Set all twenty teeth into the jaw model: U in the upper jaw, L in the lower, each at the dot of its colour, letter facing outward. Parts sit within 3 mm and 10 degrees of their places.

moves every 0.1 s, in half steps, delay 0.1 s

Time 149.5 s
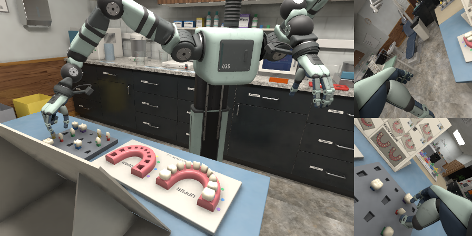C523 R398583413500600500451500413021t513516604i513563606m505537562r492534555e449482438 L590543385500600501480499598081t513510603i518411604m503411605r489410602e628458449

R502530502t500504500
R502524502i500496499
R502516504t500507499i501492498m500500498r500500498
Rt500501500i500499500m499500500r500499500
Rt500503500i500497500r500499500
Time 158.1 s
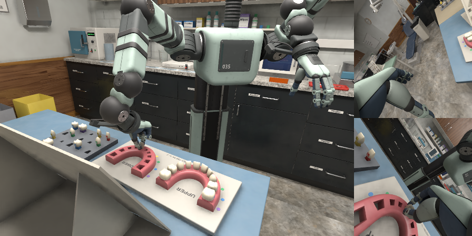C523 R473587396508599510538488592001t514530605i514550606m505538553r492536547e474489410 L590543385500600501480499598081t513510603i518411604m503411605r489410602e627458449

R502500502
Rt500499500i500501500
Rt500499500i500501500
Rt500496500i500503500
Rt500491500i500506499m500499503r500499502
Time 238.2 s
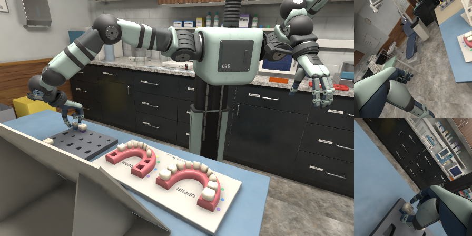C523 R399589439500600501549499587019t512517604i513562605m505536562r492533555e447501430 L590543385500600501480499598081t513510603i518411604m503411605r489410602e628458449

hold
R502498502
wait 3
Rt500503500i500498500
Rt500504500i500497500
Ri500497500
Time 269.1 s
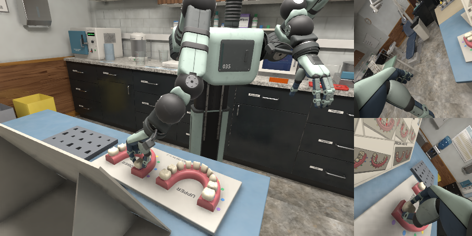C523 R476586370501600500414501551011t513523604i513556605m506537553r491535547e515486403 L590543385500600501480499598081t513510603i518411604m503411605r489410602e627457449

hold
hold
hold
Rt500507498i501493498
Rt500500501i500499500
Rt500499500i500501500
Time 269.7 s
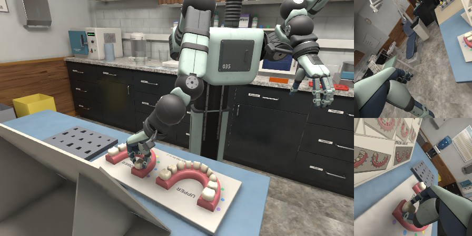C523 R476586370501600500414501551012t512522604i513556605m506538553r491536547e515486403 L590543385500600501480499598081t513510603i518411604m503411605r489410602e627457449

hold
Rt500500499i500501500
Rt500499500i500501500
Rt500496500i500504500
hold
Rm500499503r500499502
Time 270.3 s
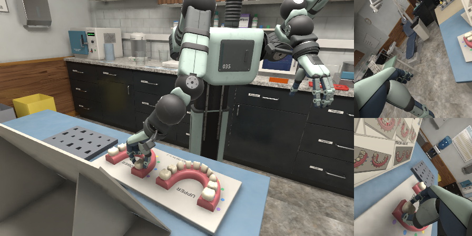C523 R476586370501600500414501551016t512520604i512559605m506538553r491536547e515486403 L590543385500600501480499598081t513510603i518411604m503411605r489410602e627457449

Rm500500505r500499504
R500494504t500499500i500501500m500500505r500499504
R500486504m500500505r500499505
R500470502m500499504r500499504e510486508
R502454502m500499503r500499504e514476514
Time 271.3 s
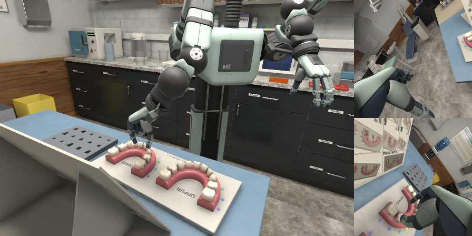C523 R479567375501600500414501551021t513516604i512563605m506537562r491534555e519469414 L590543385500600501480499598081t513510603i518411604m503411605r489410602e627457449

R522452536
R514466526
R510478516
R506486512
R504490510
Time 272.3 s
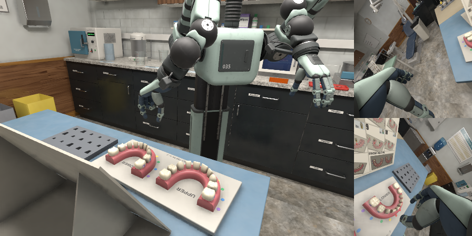C523 R484556383501600500414501551021t513516604i512563605m506537562r491534555e522461423 L590543385500600501480499598081t513510603i518411604m503411605r489410602e627458449

R500498502
hold
R500498502
hold
hold
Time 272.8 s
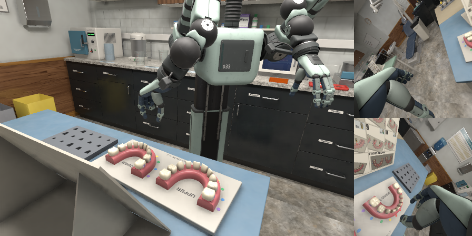C523 R484556383501600500414501551021t513516604i512563605m506537562r491534555e522461423 L590543385500600501480499598081t513510603i518411604m503411605r489410602e627458449

hold
hold
hold
hold
hold
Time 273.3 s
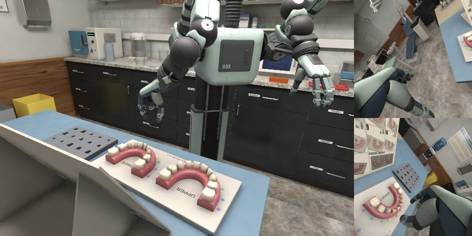C523 R484556383501600500414501551021t513516604i512563605m506537562r491534555e522461423 L590543385500600501480499598081t513510603i518411604m503411605r489410602e627458449

done
